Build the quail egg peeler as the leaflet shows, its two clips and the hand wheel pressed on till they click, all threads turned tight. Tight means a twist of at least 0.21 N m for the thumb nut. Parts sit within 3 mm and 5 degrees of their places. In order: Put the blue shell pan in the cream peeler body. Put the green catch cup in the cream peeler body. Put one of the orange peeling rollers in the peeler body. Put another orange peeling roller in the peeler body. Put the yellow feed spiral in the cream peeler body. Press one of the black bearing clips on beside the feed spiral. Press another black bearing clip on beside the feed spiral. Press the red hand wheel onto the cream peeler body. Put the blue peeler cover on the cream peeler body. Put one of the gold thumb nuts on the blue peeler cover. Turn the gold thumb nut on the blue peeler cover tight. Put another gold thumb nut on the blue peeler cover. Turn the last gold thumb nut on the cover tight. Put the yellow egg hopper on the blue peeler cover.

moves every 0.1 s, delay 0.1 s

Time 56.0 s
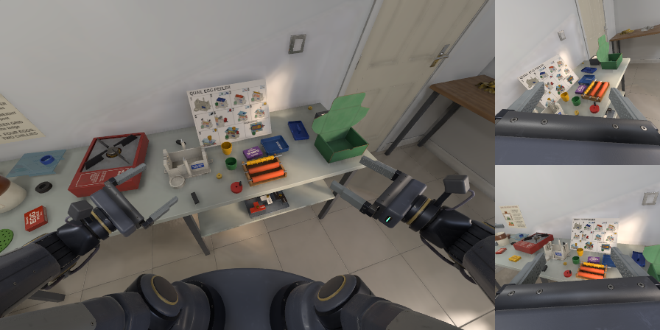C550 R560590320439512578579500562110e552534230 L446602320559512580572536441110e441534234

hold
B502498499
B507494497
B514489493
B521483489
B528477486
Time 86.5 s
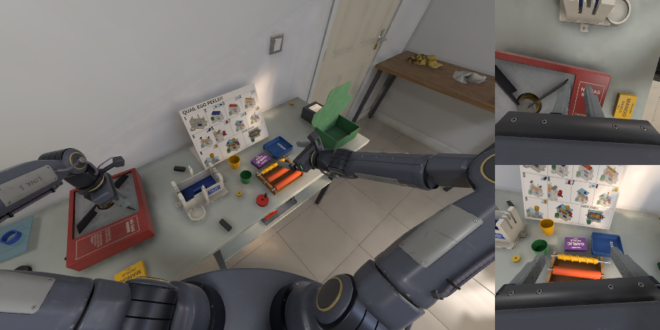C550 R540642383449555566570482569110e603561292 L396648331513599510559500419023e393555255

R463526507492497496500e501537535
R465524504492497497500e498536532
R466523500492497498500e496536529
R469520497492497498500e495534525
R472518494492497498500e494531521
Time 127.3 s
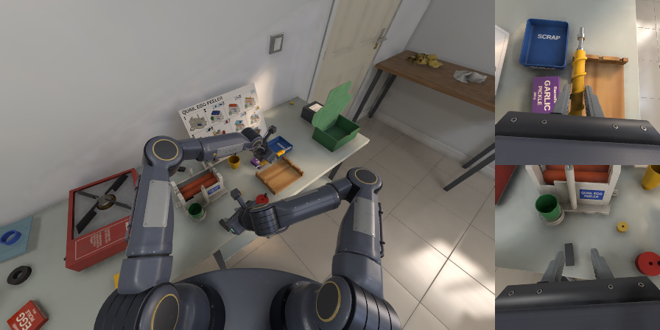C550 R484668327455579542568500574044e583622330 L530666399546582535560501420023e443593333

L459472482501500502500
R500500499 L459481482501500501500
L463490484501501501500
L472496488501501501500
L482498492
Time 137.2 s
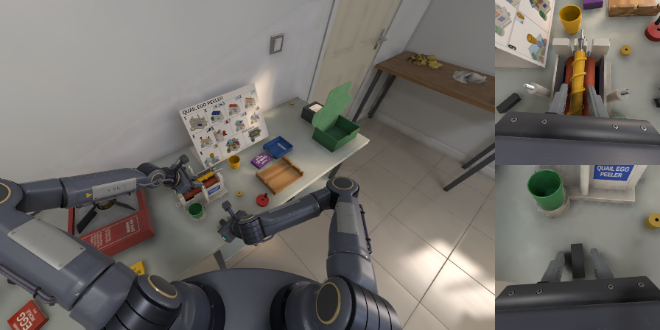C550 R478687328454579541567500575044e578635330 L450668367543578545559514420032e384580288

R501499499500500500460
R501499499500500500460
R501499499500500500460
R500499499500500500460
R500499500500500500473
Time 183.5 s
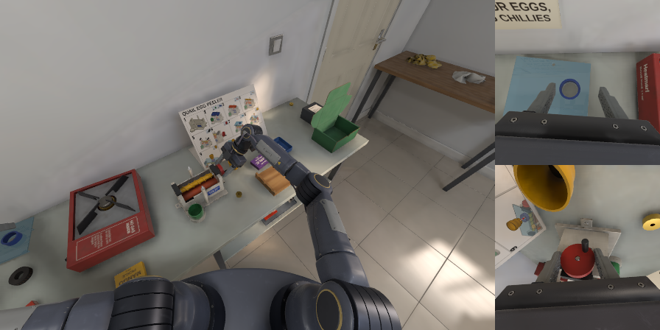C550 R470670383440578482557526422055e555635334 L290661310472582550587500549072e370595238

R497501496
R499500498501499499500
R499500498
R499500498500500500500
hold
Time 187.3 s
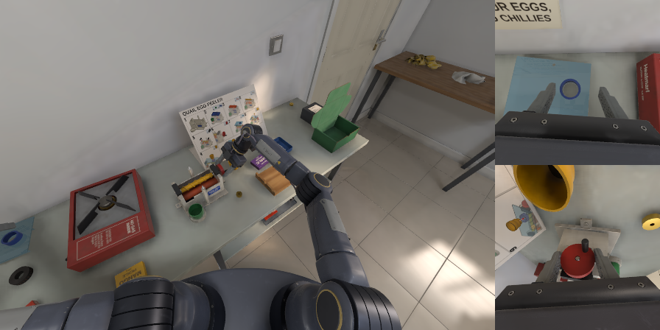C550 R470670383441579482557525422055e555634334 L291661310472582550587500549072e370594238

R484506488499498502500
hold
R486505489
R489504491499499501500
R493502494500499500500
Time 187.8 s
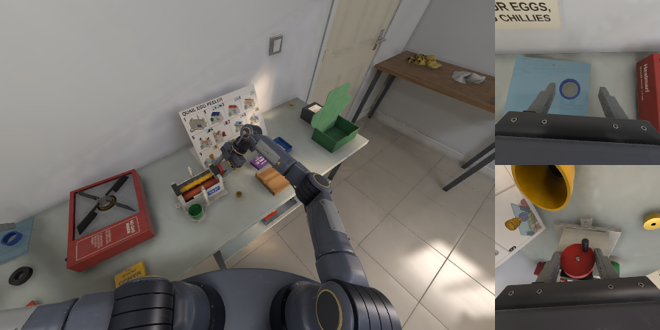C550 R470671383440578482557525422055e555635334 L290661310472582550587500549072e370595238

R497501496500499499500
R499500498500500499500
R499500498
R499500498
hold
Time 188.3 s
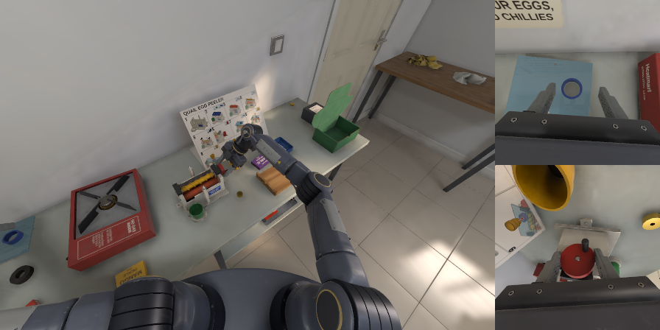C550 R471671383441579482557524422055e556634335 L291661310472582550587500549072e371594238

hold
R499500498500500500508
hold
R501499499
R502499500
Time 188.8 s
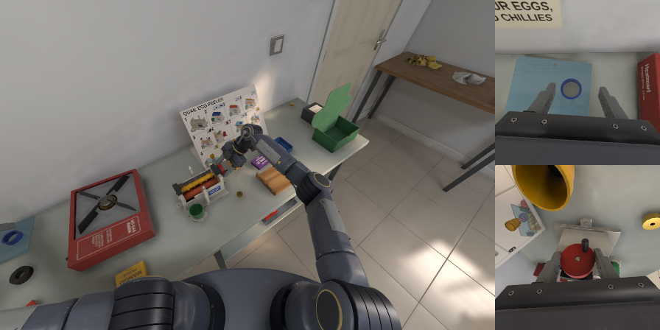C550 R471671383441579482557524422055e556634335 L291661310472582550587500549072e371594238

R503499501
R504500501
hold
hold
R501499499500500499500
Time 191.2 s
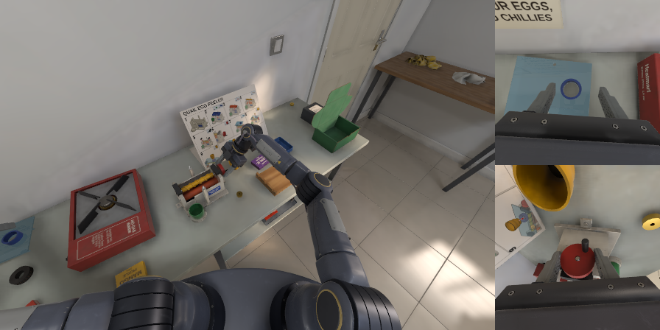C550 R471671383441579482557524422055e556634335 L291661310472582550587500549072e371594238

hold
R496501496499499501500
R492503493499499502500e493508499
R488504491499499502500
R485505489498499502500
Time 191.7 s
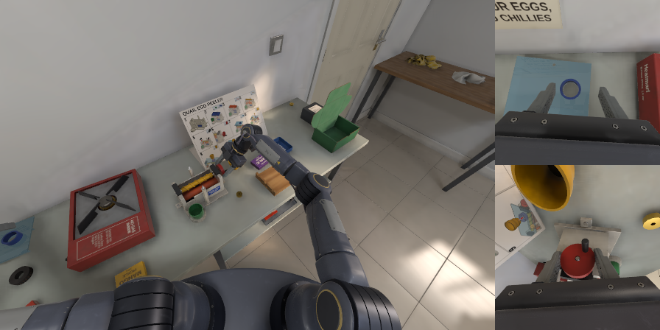C550 R470671383440578481557525422055e555635334 L291661310472582550587500549072e371594238

R485506488
R484506488498498502500
hold
R485505489
R489504491500499501500
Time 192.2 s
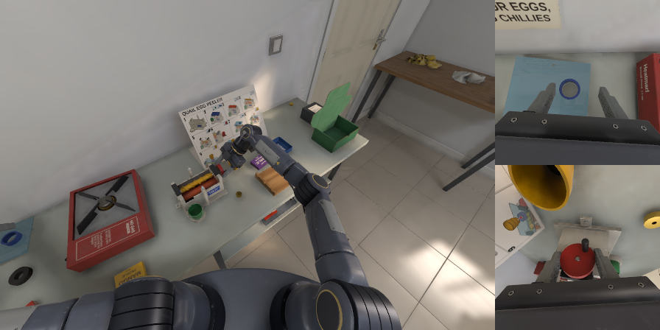C550 R469671382440577480557524421055e554635334 L290661310472582550587500549072e370595238

R493502494500499500500
R497501496501499499500
R499500498501500499500
R499500498
hold
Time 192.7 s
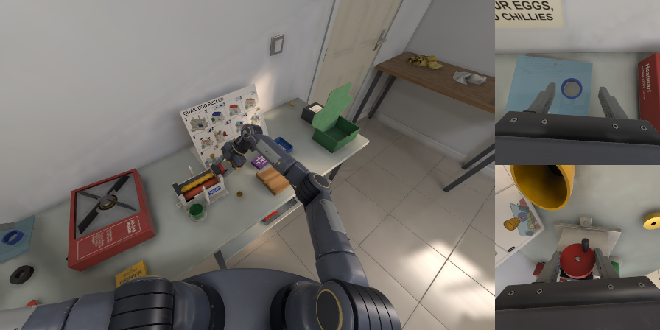C550 R471671383441578481557524422055e556635334 L291661310472582550587500549072e371594238

hold
hold
R499500498500500500516
hold
R499500498
hold
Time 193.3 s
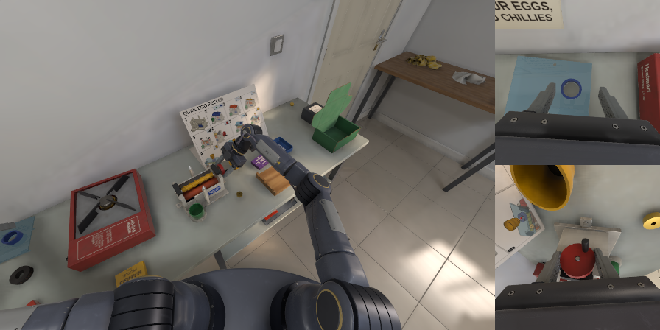C550 R471671383441578481557524422055e556635334 L291661310472582550587500549072e371594238

hold
hold
hold
hold
R507496502
R512493506
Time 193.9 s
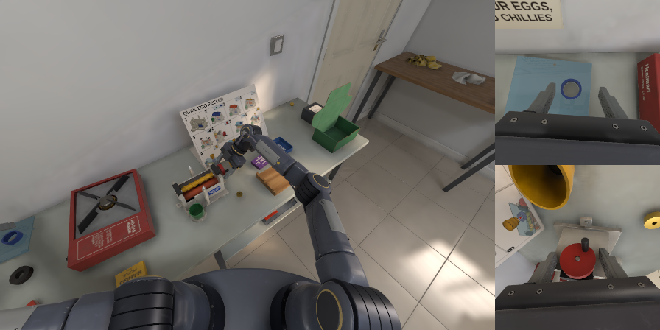C550 R470671383441579481557524422071e556635334 L291661310472582550587500549072e371594238

R515493508
R514494507
R509496504
hold
hold
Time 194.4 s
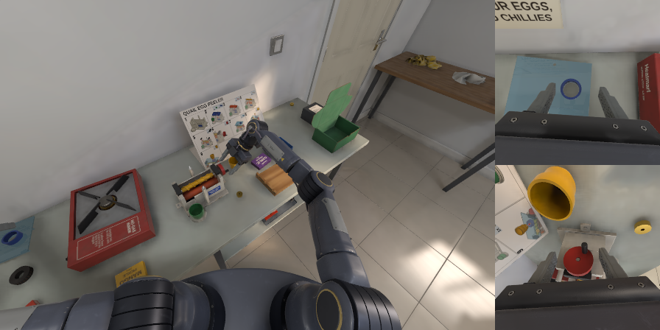C550 R476668386441578481557524422071e557633335 L291661310472582550587500549072e371594238

R500499499500500500460
R501499499500500500460
R501499499500500500460
hold
R501499499500500500460
R501499499500500500464
hold
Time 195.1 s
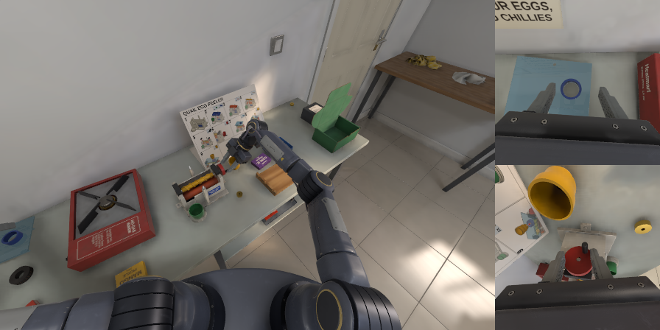C550 R476668386441579481557524422035e557632335 L291661310472582550587500549072e371594238

hold
hold
hold
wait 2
R498500498
R496501496
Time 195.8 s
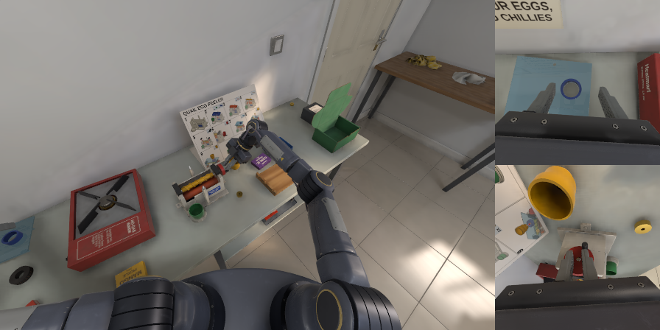C550 R476668386441579481557524422013e557632335 L291661310472582550587500549072e371594238

R496501496
R498500497
R498500497
R498500497
R498499497
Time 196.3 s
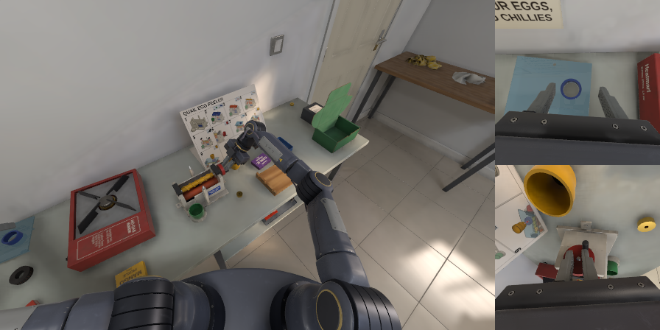C550 R474669385441579481557524422013e556633335 L291661310472582550587500549072e371594238

R499499497500499501500
hold
R499499497
R498499497
R496500495
R493501493499499502500
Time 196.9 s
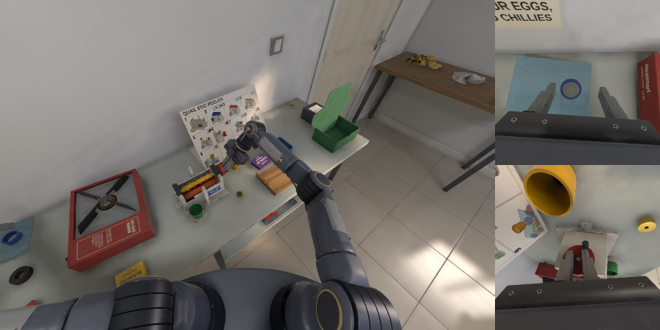C550 R474669385441579481557524422013e556633335 L291661310472582550587500549072e371594238

R490502491498499503500
R487503490498499503500
R486503490
R486503489499498502500
R486503489
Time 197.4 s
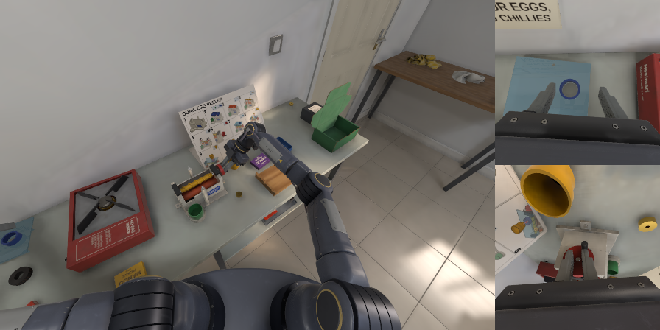C550 R473669385440577480556524421013e556634334 L290661310472582550587500549072e370595238

R487503490
R490502492499498501500
R493501494500498500500
R496499496501499500500
R499498497501500500500
R499498497
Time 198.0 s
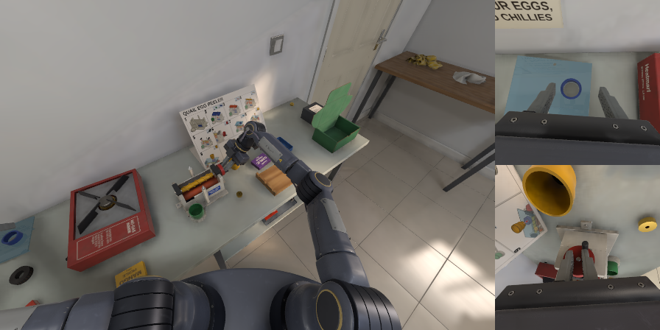C550 R474669385441578481557524422013e556633335 L291661310472582550587500549072e371595238

hold
hold
hold
L497509501500501500500
L492521503
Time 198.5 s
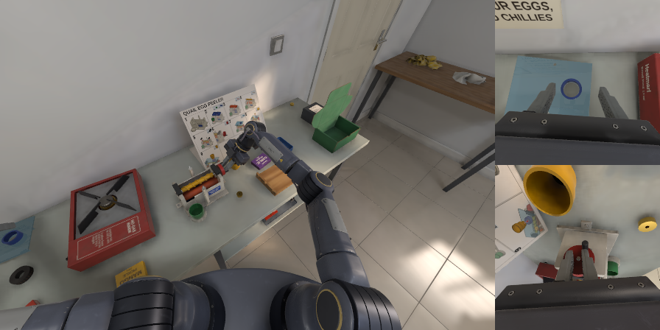C550 R474669385441579482557525422013e557633335 L291661310472582550587500549072e371594238

L490529505500501500500
L490530504500501500500
L493525503
L497519502
L500509501
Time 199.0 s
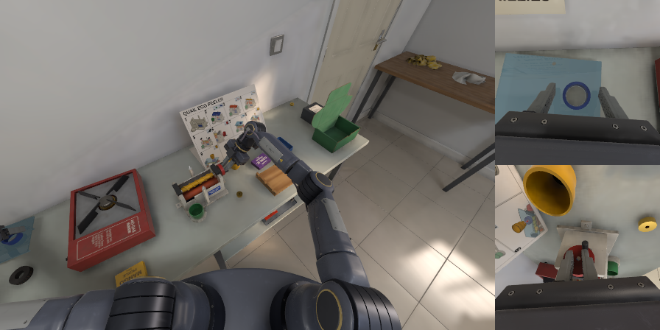C550 R474669385441578481557525422013e557633335 L286675313473582550588500547072e368608245

hold
hold
L501499499500500500460
L501499499500500500460
L501499499500500500460
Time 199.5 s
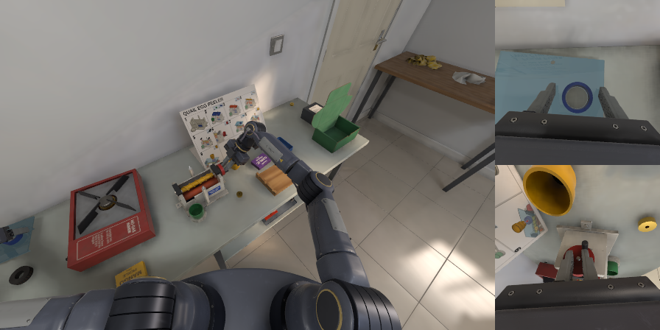C550 R474669385441578481557525422013e557633335 L286678313473582550588500547070e368610246

L501499499500500500460
L501498499500500500460
L501498499500500500490
L501498499500500500490
L501498499501500500490
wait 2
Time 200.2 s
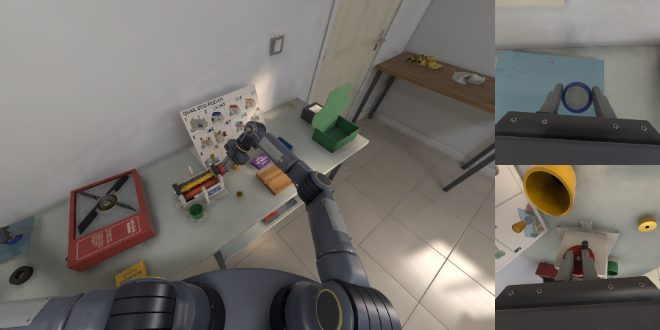C550 R474669385441578481557525422013e557633335 L286678313473582551588500547048e368610245

L501499499
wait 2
R507492503 L501486499
R515482508500499500500 L502473499
R519471508501499499500 L504462499500500501500
R519463505503498498500 L509458501
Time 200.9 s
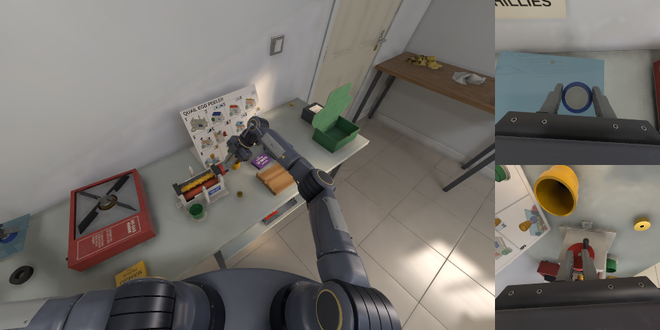C550 R478664387441579481558525422013e558631335 L286671313473582551588499547048e368607245

R525461500507496495500 L520456505
R532465496511493493500e521482499 L531458507500499500500
R533472495512493493500e523485498 L538462509
R528477495510494494500 L542465510500499500500e520453492
R519485496507496495500 L545470511500499500500
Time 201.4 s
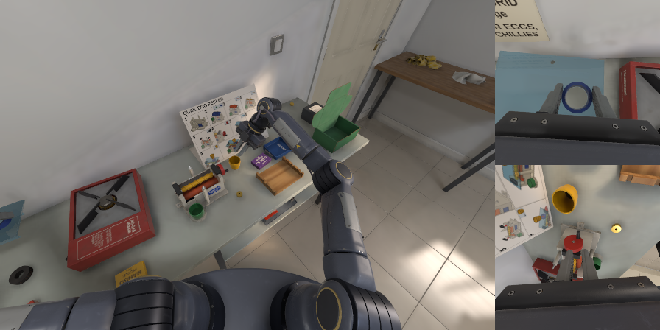C550 R492646387451587490568530433013e567620335 L301649317472582550587500548048e374586238

R512491497504497497500 L546477511500499500500
R513490497504497497500 L548484512500499500500
R517486497506496496500 L548488511500499500500
R522483496508495495500 L540492508500499500500
R523480496508495495500 L530496507
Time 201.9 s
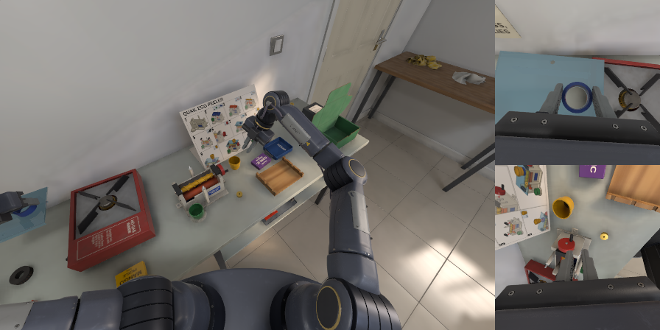C550 R501639386459591496575532441013e574614334 L326640324471582549586500551048e387564237

R517485497506496496500 L519498504
R512490497504497497500 L516498503500500500500
R514490497505497497500 L523498505500499500500
R518485497506496496500e509493496 L534498508
R526478496509495494500e513488494 L544498510500499501500
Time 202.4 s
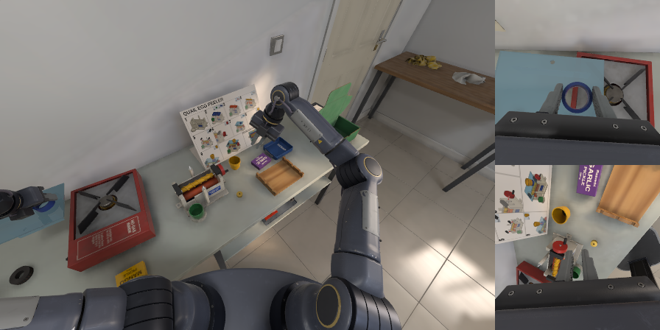C550 R510632385466594504581532451013e581609331 L338640327471582549585499552048e394556240

R531474495511493493500 L549498511500498501500
R530475495511493493500 L553498513
R523481496508495494500 L552498512500499500500
R511490497504498497500 L546498510
R504496498 L539498509500499500500
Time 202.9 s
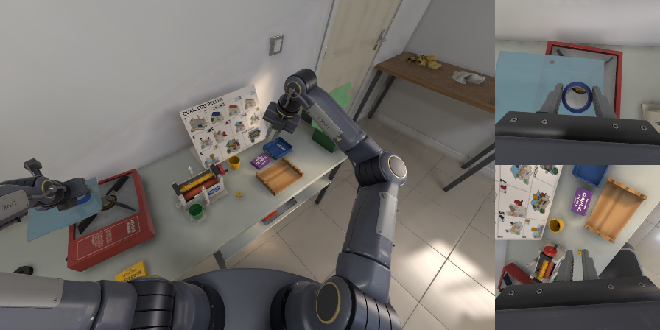C550 R523620383475595517589529465013e589601327 L365639334469582548584500554048e409543250

L528499507
L518499504
L517499503499499500500
L524499505
L535498508500499500500
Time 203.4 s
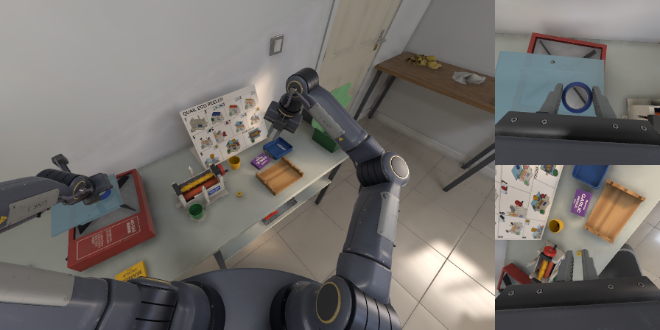C550 R523620383475595518589529465013e590600326 L378639338468582547583500556048e415540253

L546498510
L551498512500498500500
L553499513
L551500513
L550500512500499500500
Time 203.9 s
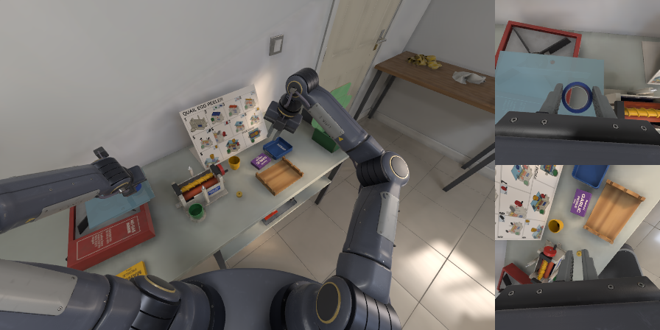C550 R523620383475595518589529465013e589600326 L404639344467582547582500557048e414540257

L542499510500498500500
L532499508e486512522
L517499504e491508513
R500499499 L506499500
hold
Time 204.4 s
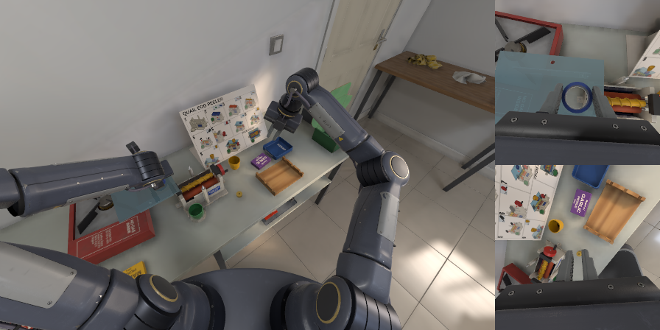C550 R523620383475595517589529465013e589600326 L421639349466582546581500559048e407546267

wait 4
R500499499 L499499499
hold
hold
hold
L511498507
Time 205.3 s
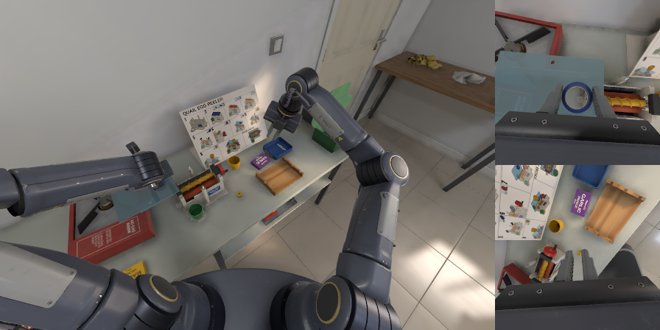C550 R523620383475595517589529465013e589600326 L420639349466582546581500559048e407546267

L523499515
L532500522
L537499527
L540499528
L541499528
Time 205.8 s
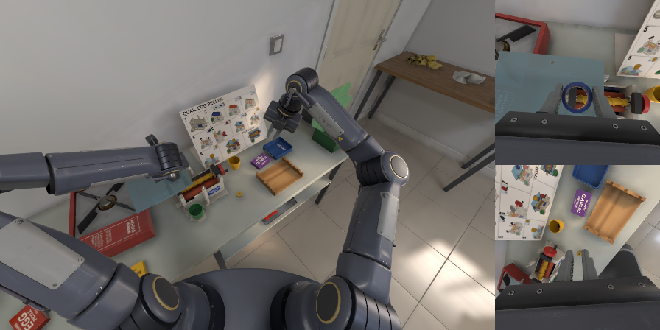C550 R523620383475595518589529465013e589600326 L433639358466582546581500559048e405553283

L539499527e514521544
L538501527e517522542
L531510522
L523519515
L511524507
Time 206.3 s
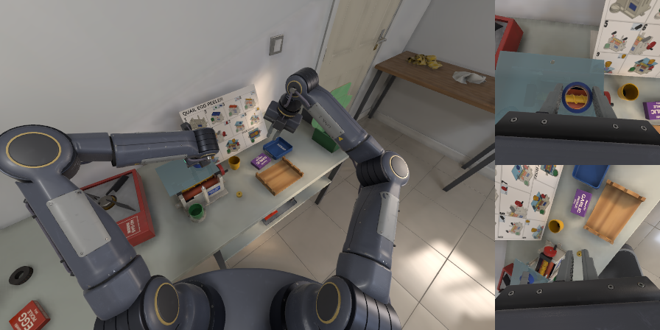C550 R523620383475595518589529465013e589600326 L453642373466582546581500559048e413564306

L503526502
L500518499
L500510498
L500507498
L500508498
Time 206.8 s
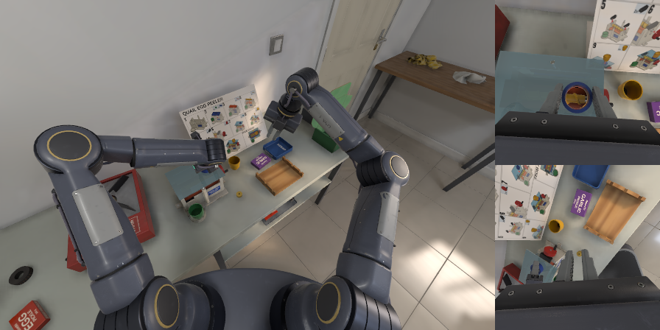C550 R523620383475595518589529465013e589600326 L456653376466582546581500559048e415570313

L500505499
hold
hold
hold
L500502499
L500505499
